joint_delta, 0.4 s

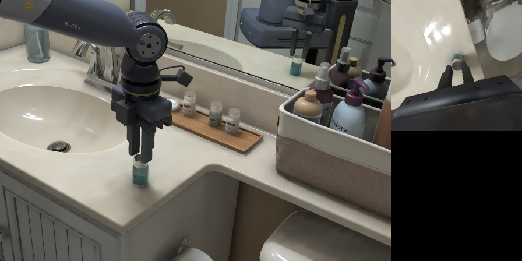R joints 77 44 68 1 67 156, 180 -521 68, 1 -1 -100, -80 -60 -1, 24. Torso joints 490. Camera -612 -444 578, 85 -19 -50, -18 -98 7

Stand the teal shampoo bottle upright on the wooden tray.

R548413663650279305518
